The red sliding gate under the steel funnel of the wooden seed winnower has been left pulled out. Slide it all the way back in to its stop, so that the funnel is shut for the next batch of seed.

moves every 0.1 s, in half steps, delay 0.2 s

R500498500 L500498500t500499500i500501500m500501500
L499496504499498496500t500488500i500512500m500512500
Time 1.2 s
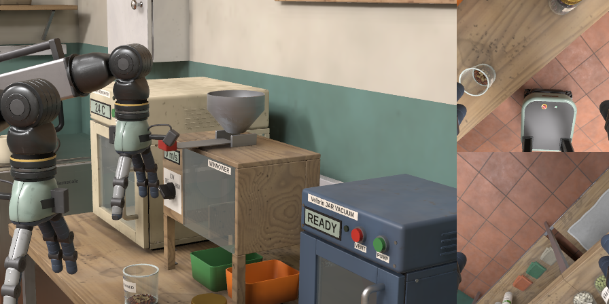C511 R435590494500600500527500596126t500425646i512574647m488574647e412534501 L458584576500600500473500404126t500575645i512426647m488426647e435529582

L496492509500494492500i500512500m500512500
L494486522503488483500t500489500i500511500m500511500
R498498500 L490480532503482475500t500493499i500511499m500511499
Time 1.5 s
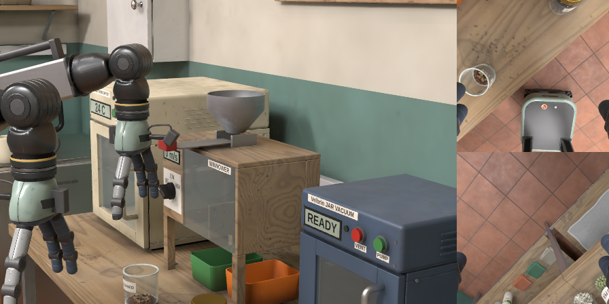C511 R435590494500600500527500596126t500425646i512574647m488574647e412534501 L459584576500600500473500404126t500572646i512429647m488429647e435529582

L489476541504478467500t500494500i500511500m500511500
L488474545503476463500t500494500i500511500m500511500
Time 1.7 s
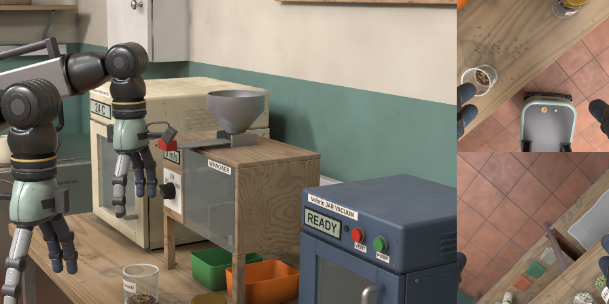C511 R435590494500600500527500596126t500425646i512574647m488574647e412534501 L458583577504600500476501403108t500563646i512438647m488438647e432528583

L488474547505474460500t500494500i500512500m500512500
L491474549504474458500t500493500i500512500m500512500
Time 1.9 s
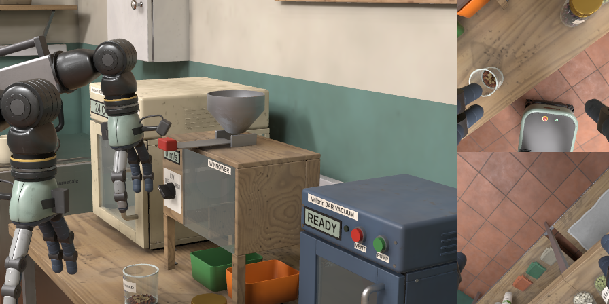C511 R435590494500600500527500596126t500425646i512574647m488574647e412534501 L458581581513599502482504402097t500559646i512445647m488445647e426528586

L491472549504472458500t500492500i500512500m500512500
L493472548504472458500t500491500i500505500m500505500
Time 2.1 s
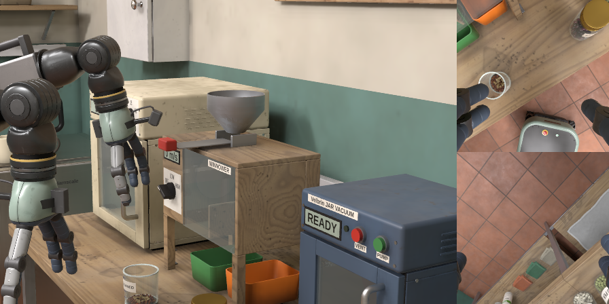C511 R435590494500600500527500596126t500425646i512574647m488574647e412534501 L457579585524597505490507401088t500556646i512451647m488451647e419527588

L495474548507472460500t500491500i500505500m500505500
L497476549507472460500t500491500i500504500m500504500
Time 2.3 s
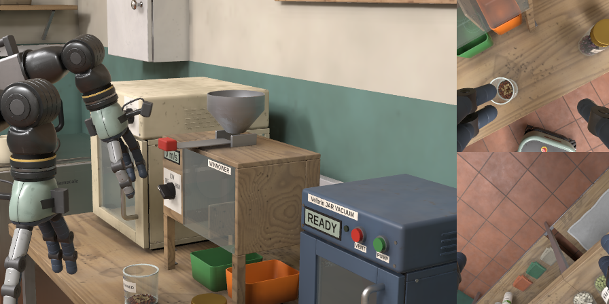C511 R435590494500600500527500596126t500425646i512574647m488574647e412534501 L457577589535593508499509400076t500551646i512459647m488459647e412528590

L497476549507474460500t500491500
L499476549504474458500t500498500i500505500m500505500
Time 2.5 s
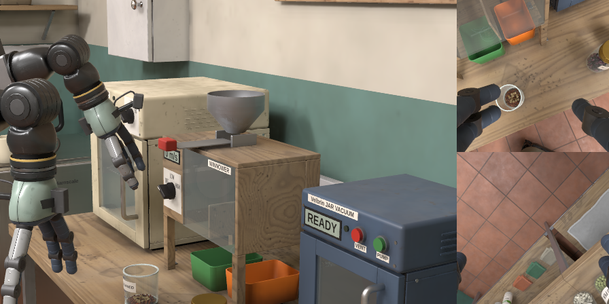C511 R435590494500600500527500596126t500425646i512574647m488574647e412534501 L456575593545588513509510401068t500546646i512461647m488461647e406529591

L501476549504474458500t500488498i500512498m500512498
L503478548504472458500t500495499i500503499m500503499
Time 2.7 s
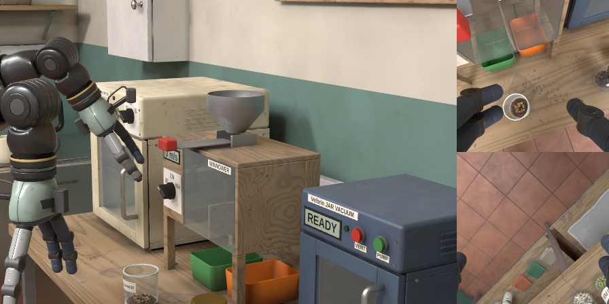C511 R435590494500600500527500596126t500425646i512574647m488574647e412534501 L456573598554582518518510402060t500541646i512464647m488464647e401530593

L505478546505474460500t500487498i500507499m500507499
L504480542505476462500t500503501i500494501m500494501
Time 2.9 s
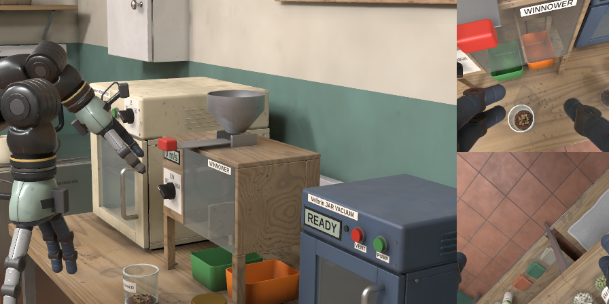C511 R435590494500600500527500596126t500425646i512574647m488574647e412534501 L457571602562575524527508404053t500538646i512468646m488468646e396533594

L505482538504478469500
L504486532503482475500
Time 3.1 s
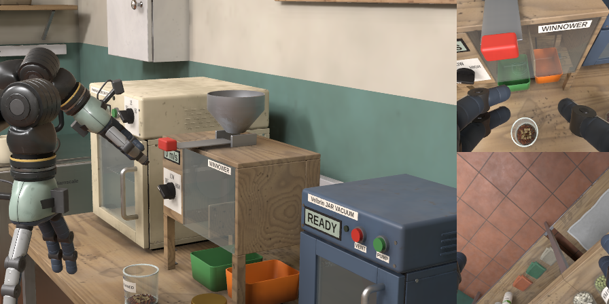C511 R435590494500600500527500596126t500425646i512574647m488574647e412534501 L457569606568567530535506407044t500532645i512471646m488471646e393535594

L504490524503486481500
L503492516502492487500
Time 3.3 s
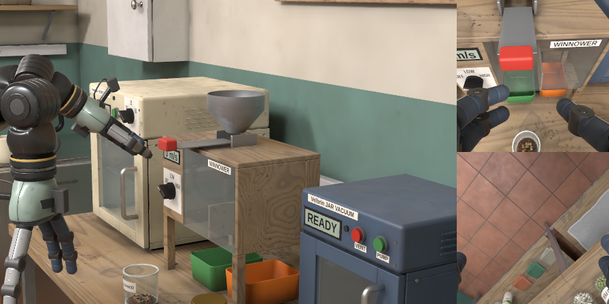C511 R435590494500600500527500596126t500425646i512574647m488574647e412534501 L458567610572559536542503409049t500534645i512468646m488468646e390538595

L501494508500496492500
L501496504501498496500
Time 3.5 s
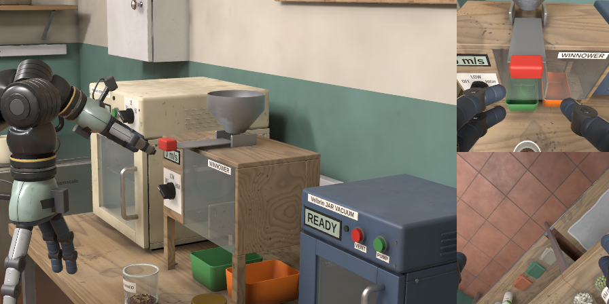C511 R435590494500600500527500596126t500425646i512574647m488574647e412534501 L458566612574554539546501411053t500536646i512466647m488466647e390539595

hold
hold
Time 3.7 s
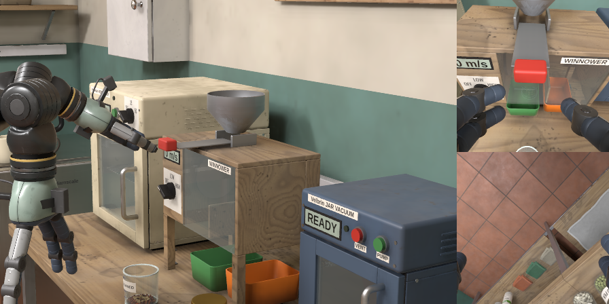C511 R435590494500600500527500596126t500425646i512574647m488574647e412534501 L459565613575552541548500412054t500536646i512465647m488465647e389540595

hold
L500500500t500493500i500507500m500507500
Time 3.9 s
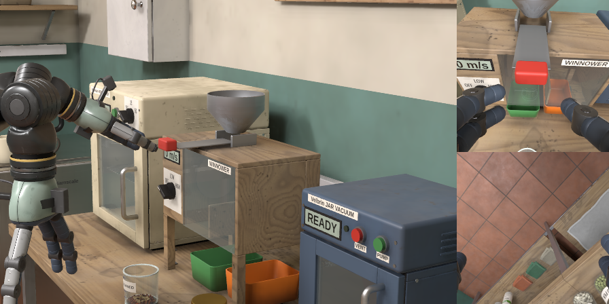C511 R435590494500600500527500596126t500425646i512574647m488574647e412534501 L459565613575551541548500412054t500536646i512465647m488465647e389540595

L504502501t500488500i500512500m500512500
L509504502t500488500i500512500m500512500
L511506502t500487500i500512500m500512500
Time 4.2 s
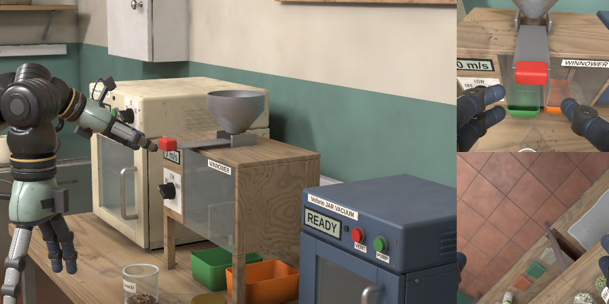C511 R435590494500600500527500596126t500425646i512574647m488574647e412534501 L459565613575551541548500412052t500535646i512466647m488466647e389540595

L509508502t500487500i500512500m500512500
L509508502t500497499i500502499m500502499
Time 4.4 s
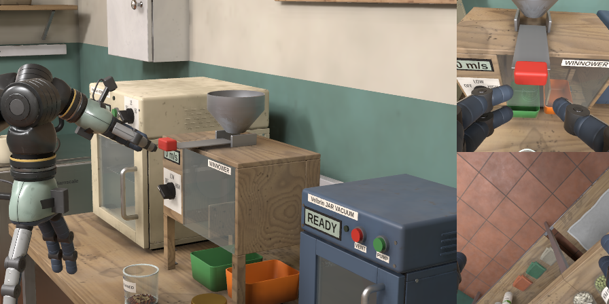C511 R435590494500600500527500596126t500425646i512574647m488574647e412534501 L459566613575551541548500412035t500526646i512475647m488475647e390541595

L509508502t500488495i500510497m500510497
L511508502t500498500i500503500m500503500
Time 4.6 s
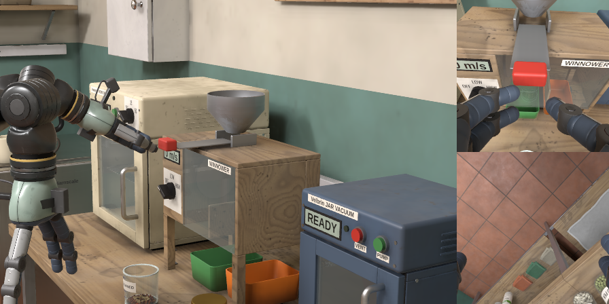C511 R435590494500600500527500596126t500425646i512574647m488574647e412534501 L460567614575551541548500412021t500519646i512481647m488481647e391541595

L511508502t500488496i500509498m500509498
L511506502t500482492i500514495m500514495
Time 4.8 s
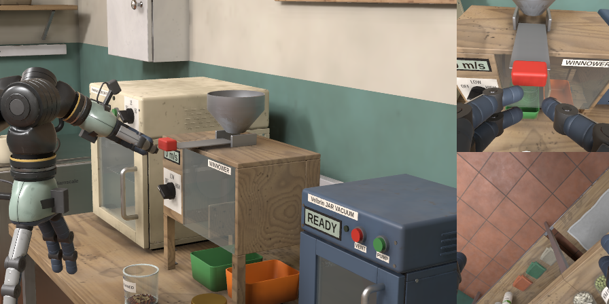C511 R435590494500600500527500596126t500425646i512574647m488574647e412534501 L461567614575551541548500412016t500516644i512484646m488484646e392542595

L511504504t500502502i500500501m500500501
L511502506t500500501i500502500m500502500
